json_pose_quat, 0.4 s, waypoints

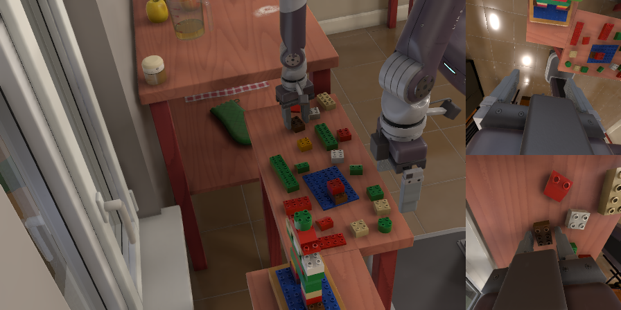R 405 -261 784, 0 0 -100, -97 -23 0, 45. L 352 310 1059, 0 0 -100, 0 -100 0, 94. Base. Camera 656 958 1759, -3 -75 -65, -98 15 -12
{"right": {"position": [0.405, -0.261, 0.784], "rotation": [0.001, 0.783, -0.622, -0.001], "gripper": 0.045}, "left": {"position": [0.352, 0.310, 1.059], "rotation": [0.000, 1.000, 0.000, -0.001], "gripper": 0.094}, "base": [0.000, 0.000, 0.000]}

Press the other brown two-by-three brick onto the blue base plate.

{"right": {"position": [0.405, -0.261, 0.780], "rotation": [0.000, 0.783, -0.622, 0.001]}, "left": {"position": [0.352, 0.311, 1.059], "rotation": [0.000, 1.000, 0.000, 0.000]}}
